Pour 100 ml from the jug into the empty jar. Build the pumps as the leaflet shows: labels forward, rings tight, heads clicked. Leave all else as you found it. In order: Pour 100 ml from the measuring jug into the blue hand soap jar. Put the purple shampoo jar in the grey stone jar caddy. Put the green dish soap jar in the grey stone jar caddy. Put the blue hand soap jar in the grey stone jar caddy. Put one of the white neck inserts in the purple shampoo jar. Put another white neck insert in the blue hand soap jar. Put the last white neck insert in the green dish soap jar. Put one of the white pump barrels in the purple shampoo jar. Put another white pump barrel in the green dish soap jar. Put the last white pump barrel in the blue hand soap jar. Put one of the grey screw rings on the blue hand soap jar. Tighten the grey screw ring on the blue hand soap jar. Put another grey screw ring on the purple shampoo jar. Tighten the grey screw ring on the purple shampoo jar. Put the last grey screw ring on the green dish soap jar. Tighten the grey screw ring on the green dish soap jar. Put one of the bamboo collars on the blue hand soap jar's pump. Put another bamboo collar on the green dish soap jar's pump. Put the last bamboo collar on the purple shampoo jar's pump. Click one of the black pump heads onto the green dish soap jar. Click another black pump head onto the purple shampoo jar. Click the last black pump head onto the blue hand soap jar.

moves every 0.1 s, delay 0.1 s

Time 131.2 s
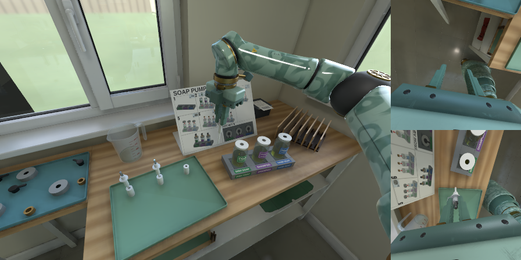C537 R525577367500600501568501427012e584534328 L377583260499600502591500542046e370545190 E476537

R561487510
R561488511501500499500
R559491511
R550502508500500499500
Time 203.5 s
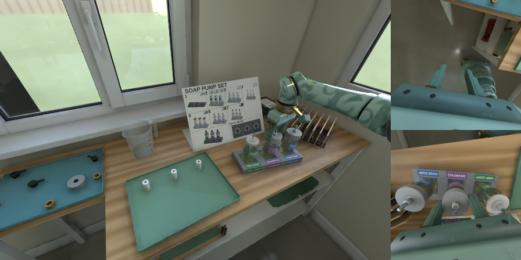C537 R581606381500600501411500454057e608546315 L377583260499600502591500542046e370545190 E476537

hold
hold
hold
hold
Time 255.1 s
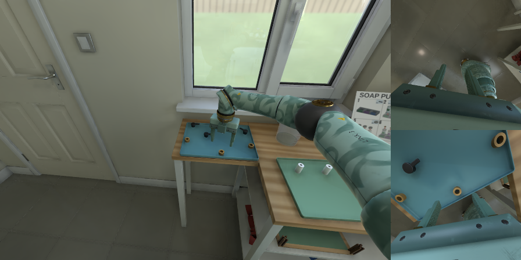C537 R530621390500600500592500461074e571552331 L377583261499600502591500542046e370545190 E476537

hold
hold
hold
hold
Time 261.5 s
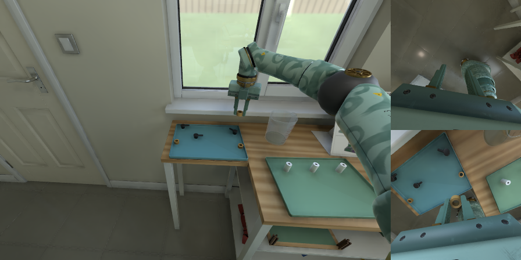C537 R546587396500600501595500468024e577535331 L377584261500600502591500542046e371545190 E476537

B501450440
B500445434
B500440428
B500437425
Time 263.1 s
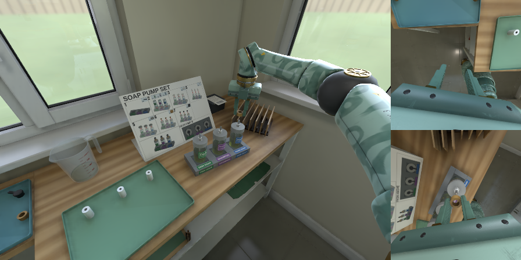C537 R546588396500600501595500468024e575535330 L377583260499600501591500542046e369545189 E476537

hold
hold
hold
hold
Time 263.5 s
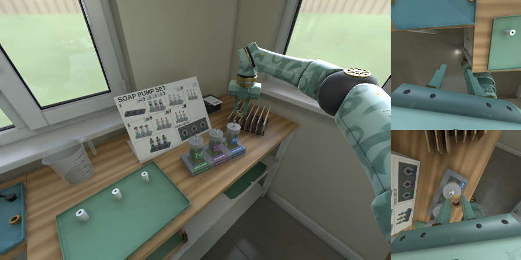C537 R546588396501600501595500468024e576535331 L377584261499600502591500542046e371545190 E476537

hold
hold
hold
hold
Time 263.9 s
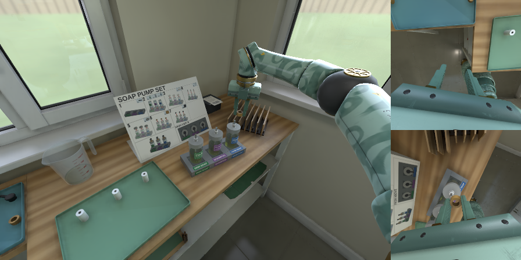C537 R546588396501600501595500468024e576535331 L377584261499600502591500542046e370545190 E476537

hold
hold
hold
hold
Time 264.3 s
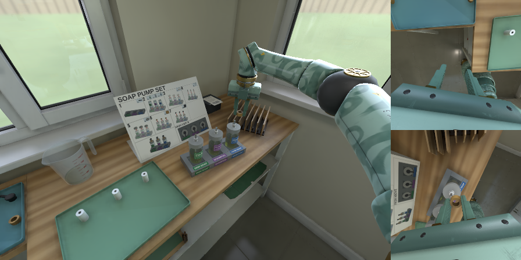C537 R546588396501600501595500468024e576535331 L377584261499600502591500542046e370545190 E476537

R497501500
R493502501
R492507501
R493511501500499500500
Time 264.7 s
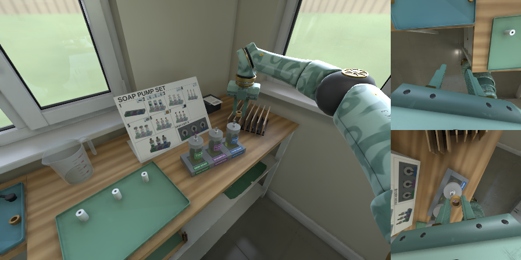C537 R545588397500600501595500468024e575535331 L377583261499600502591500542046e370545190 E476537

R497511500
R499508500
R500504500
hold
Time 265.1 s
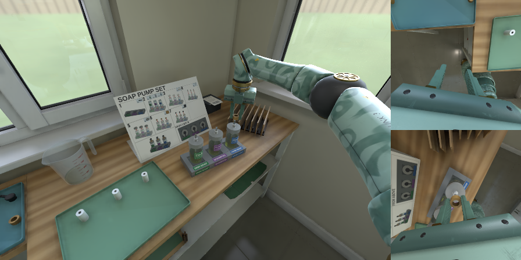C537 R543592397501600500595500469024e573537331 L377584261499600502591500542046e370545190 E476537

R500500499
hold
hold
hold
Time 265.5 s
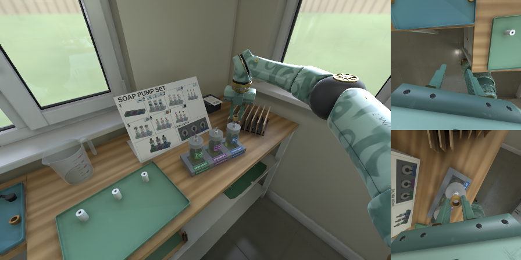C537 R543593397501600501595500469024e573538331 L377583261499600502591500542046e370545190 E476537

hold
hold
hold
hold
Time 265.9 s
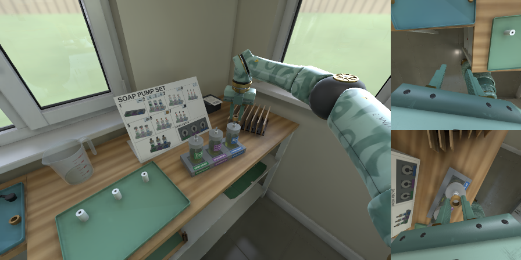C537 R543593397501600501595500469024e573538331 L377584261499600502591500542046e370545190 E476537

hold
hold
hold
hold
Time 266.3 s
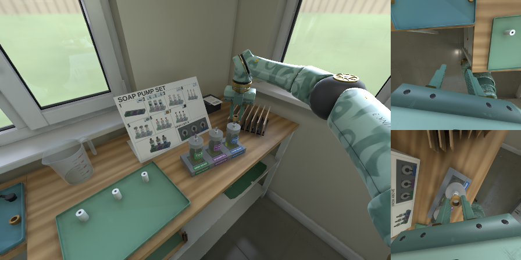C537 R543593397501600501595500469024e573538331 L377584261499600502591500542046e370545190 E476537

hold
hold
R501500500
R500505500
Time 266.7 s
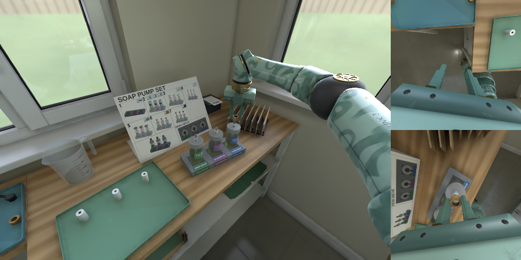C537 R543593397501600501595500469024e573538331 L377584261499600502591500542046e370545190 E476537

R500510500500500501500
R500513500
R500513500
R500511499
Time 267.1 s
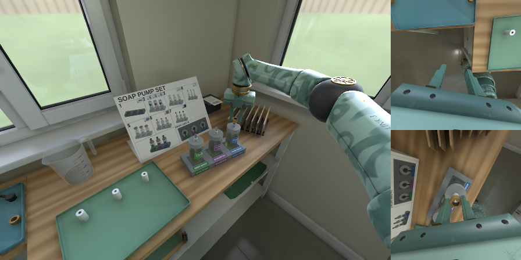C537 R543597397500600500595500469024e573540331 L377584261499600502591500542046e370545190 E476537

R500509499
R500508500
R500507500
R500504500
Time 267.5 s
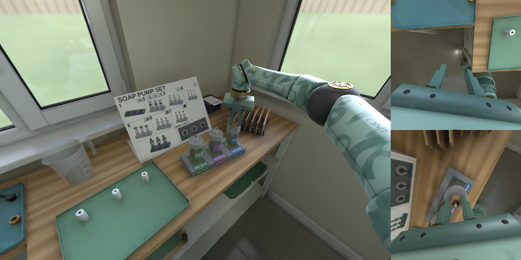C537 R543601397500600501595500469024e573542332 L377583261499600502591500542046e370545190 E476537

R500501499
hold
hold
hold
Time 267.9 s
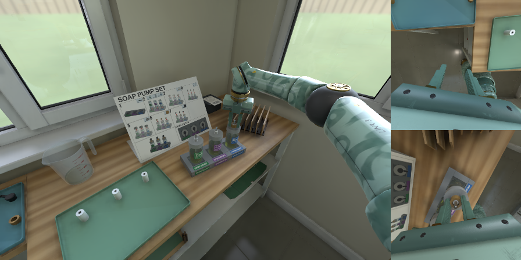C537 R543603397500600501595500469024e573543332 L377583261499600502591500542046e370545190 E476537

hold
hold
R501500500500500500516
hold
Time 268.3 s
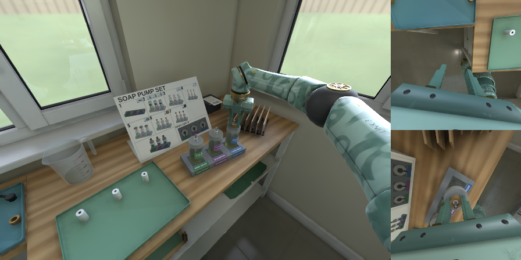C537 R543603397500600501595500469024e573543332 L377584261499600502591500542046e370545190 E476537

hold
hold
hold
hold
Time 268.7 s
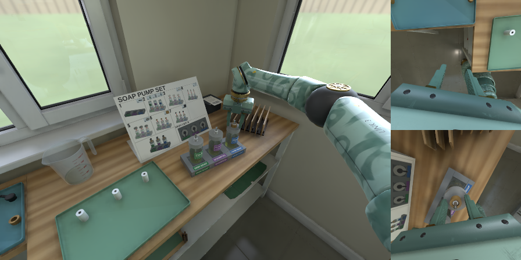C537 R543603397500600501595500469040e573543332 L377584261499600502591500542046e370545190 E476537

hold
hold
hold
hold
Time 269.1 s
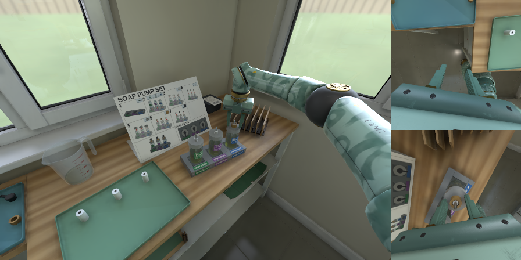C537 R543603397500600501595500469040e573543332 L377584261499600502591500542046e370545190 E476537

hold
R500494500
R500489499500499500500
R499485499500492500500
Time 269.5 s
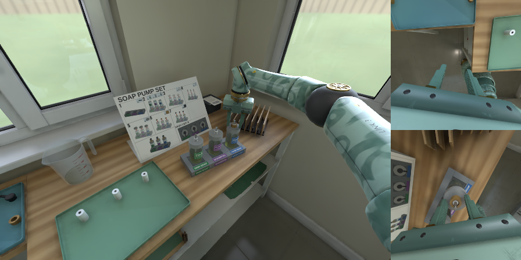C537 R543602397500600501595500469040e573542332 L377583261499600502591500542046e370545190 E476537

R499482498500484500500
R497478496500478500500
R495478492500475500500
R492482489500476500500
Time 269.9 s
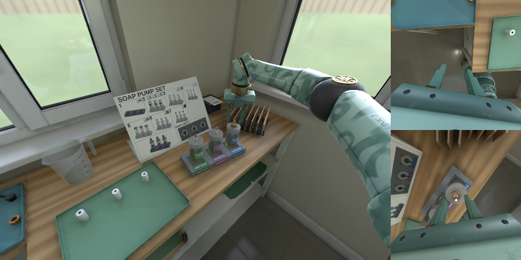C537 R542595396500600501599500489040e574538331 L377584261499600502591500542046e370545190 E476537

R491487488500479500500
R493492490500485500500
R496495494500491500500
R498498497
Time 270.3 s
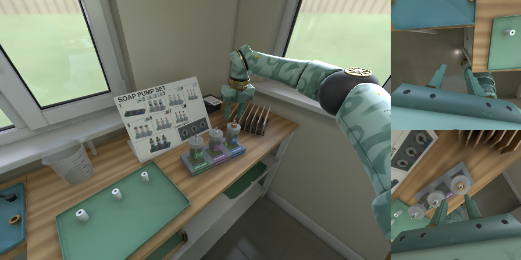C537 R539589392500600501598500519040e577534330 L377584261499600502591500542046e370545190 E476537

hold
hold
hold
hold
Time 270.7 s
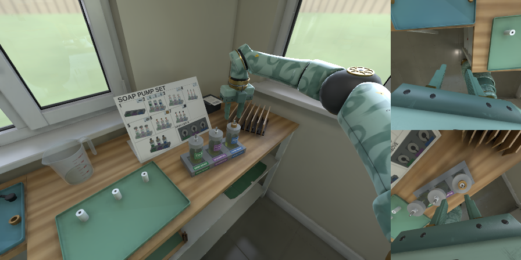C537 R538588391500600501597500522040e577534330 L377584261499600502591500542046e370545190 E476537

hold
B500501501
B501505509
B502514522
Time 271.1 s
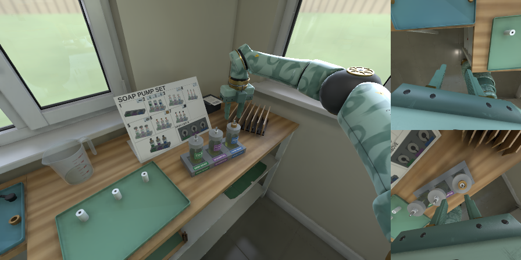C537 R538588391500600501597500522040e577534330 L377583261499600502591500542046e370545190 E476537

B503523537
B504531550
B505538560
B505542567
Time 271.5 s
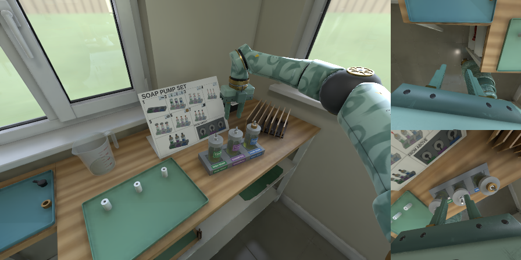C537 R538589391499600501597500522040e577534330 L377583260499600501591500542046e370545190 E476537

B504545572
B504546574
B505544571
B505540565
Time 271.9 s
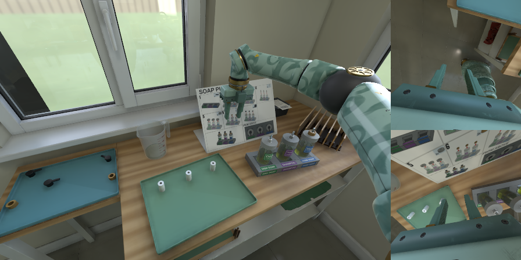C537 R538589391500600501597500522040e577534330 L377584260499600502591500542046e370545190 E476537

B504535557
B503528545
B503520532
B502511518
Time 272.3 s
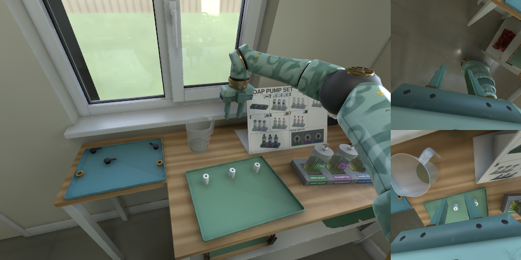C537 R538588391500600501597500522040e575534331 L377584261500600502591500542046e370545187 E476537

B501505508
B504505510
B508509520
B512515532
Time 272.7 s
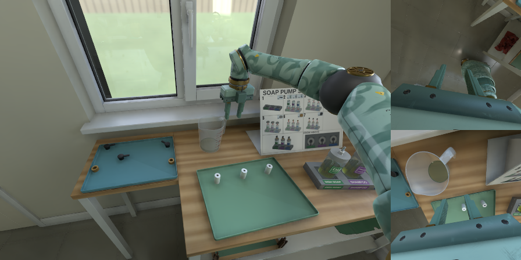C537 R538589391499600501598500522040e576534330 L377583261499600502591500542046e369545190 E476537

B516520542
B519524551
B520527557
B522530562
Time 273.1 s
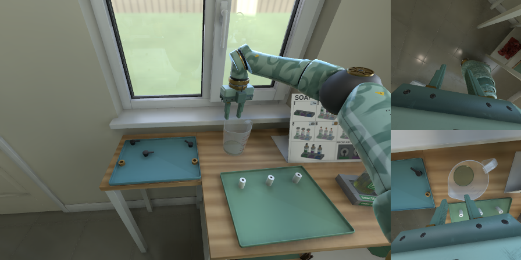C537 R538588391499600501597500522040e573534332 L377584261499600502591500542046e369545187 E476537

B523531563
B524531564
B523530564
B521528559
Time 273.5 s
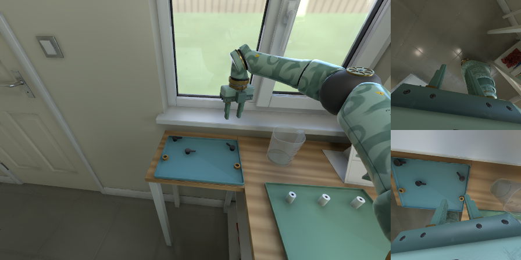C537 R538589391500600501597500522040e577534330 L377583261499600502591500542046e370545190 E476537

B519526554
B518523547
B514518538
B510513527
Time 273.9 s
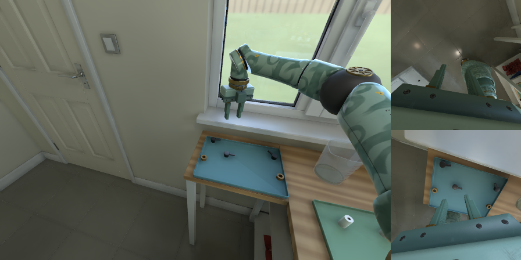C537 R538588391500600501597500522040e574534332 L377584261499600502591500542046e370545188 E476537

B506507516
hold
hold
hold
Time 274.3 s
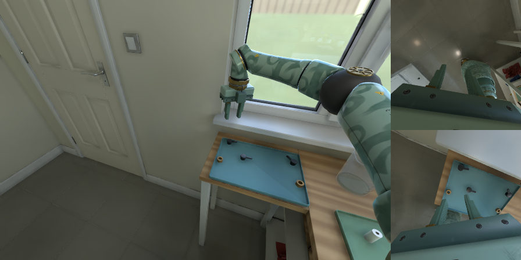C537 R538588391500600501597500522040e577534330 L377584261500600502591500542046e371545190 E476537

R500499499
hold
hold
hold
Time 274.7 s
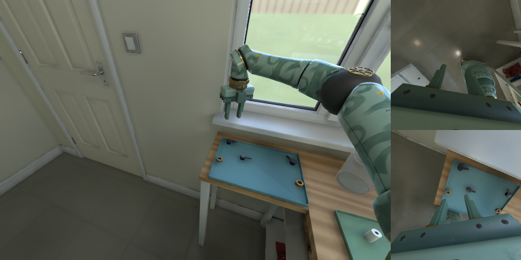C537 R538588391500600501597500522040e577534330 L377584261499600502591500542046e370545190 E476537

hold
hold
hold
hold
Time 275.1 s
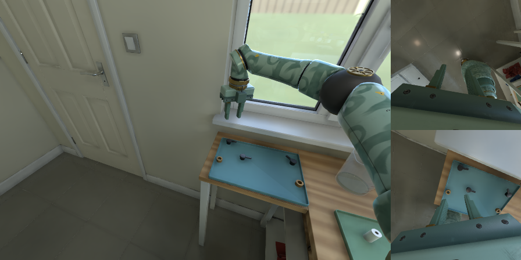C537 R538588391500600501597500522040e577534330 L377584261499600502591500542046e370545190 E476537

hold
hold
hold
hold
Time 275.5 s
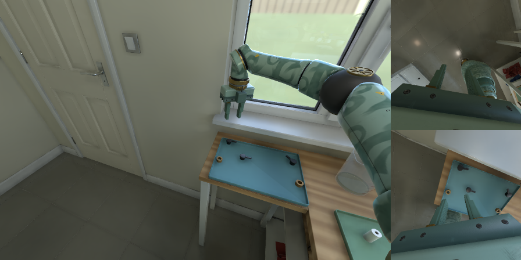C537 R538588391500600501597500522040e577534330 L377584261499600502591500542046e370545190 E476537

hold
R498502496500497500500
R495505493500492500500
R490510487500485500500
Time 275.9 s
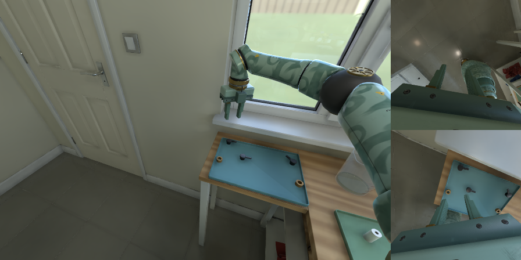C537 R538589391500600501597500524040e577534330 L377584261499600502591500542046e370545190 E476537

R486515481500478500500
R484519478500473500500
R485524479500471500500
R488533484500468500500
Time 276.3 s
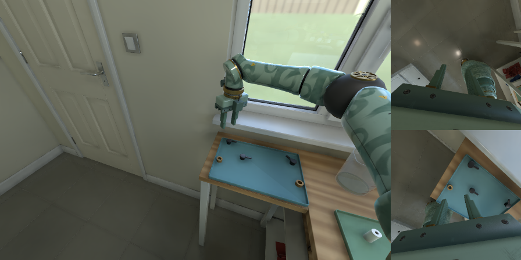C537 R532595384500600501585500552040e580536330 L377584261499600502591500542046e370545190 E476537

R492541489499465500500
R495543493499465500500
R497540496500469501500
R499535498500478501500
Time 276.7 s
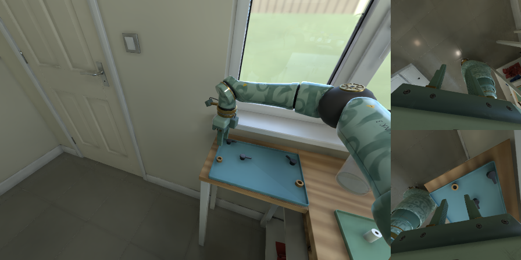C537 R528611379500600500550500587040e579543330 L377584261499600502591500542046e370545190 E476537

R500528499500488500500
R501521499501495500500
R500515499
R500508500500500500500
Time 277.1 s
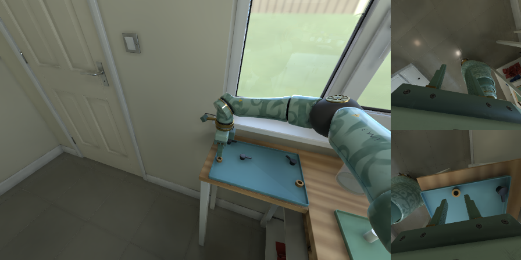C537 R528624378500600500529500596040e578549330 L377584261499600502591500542046e370545190 E476537

R500502500
hold
hold
hold
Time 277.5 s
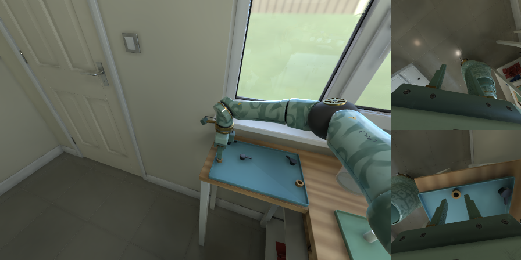C537 R528627378500600500529500596040e577550330 L377584261499600502591500542046e370545190 E476537

hold
hold
hold
hold
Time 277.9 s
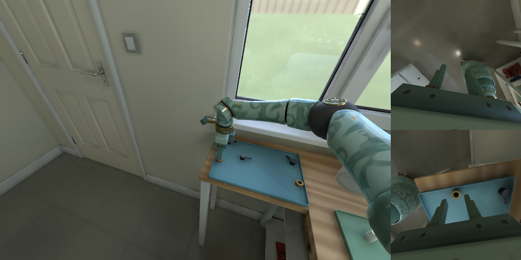C537 R528626378500600500529500596040e577550330 L377584261499600502591500542046e370545190 E476537

hold
hold
hold
hold
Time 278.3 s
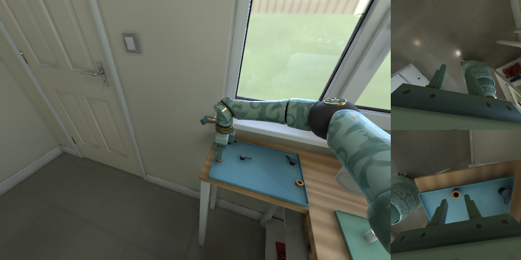C537 R528626378500600500529500596040e577550330 L377584261499600502591500542046e370545190 E476537

hold
hold
hold
hold
